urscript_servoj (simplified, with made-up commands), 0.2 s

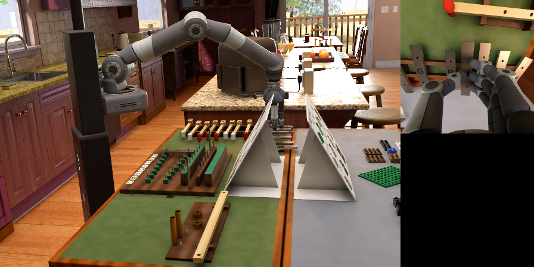R joints 35 60 23 68 -41 66 -83, 700 -258 69, 0 0 -100, 56 83 0, 4, tips 0 -13 175, 30 13 178, 0 13 178, -30 13 177. Torso joints 788. Base. Camera -430 -1982 627, 38 88 -27, 91 -41 -6
servoj([0.6037, 1.0480, 0.3952, 1.1918, -0.7230, 1.1434, -1.4433])
rq_move(249)
set_thumb([0.000, -0.013, 0.175])
set_index([0.030, 0.013, 0.178])
set_middle([0.000, 0.013, 0.178])
set_ring([-0.030, 0.013, 0.177])
set_torso([0.788])
set_base([0.000, 0.000, 0.0000])

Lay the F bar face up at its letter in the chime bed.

servoj([0.6092, 1.0232, 0.3978, 1.2161, -0.7195, 1.1443, -1.4420])
rq_move(255)
set_thumb([0.000, -0.003, 0.170])
set_index([0.030, 0.007, 0.176])
set_middle([0.000, 0.008, 0.176])
set_ring([-0.030, 0.008, 0.175])
set_base([0.000, 0.000, 0.0001])
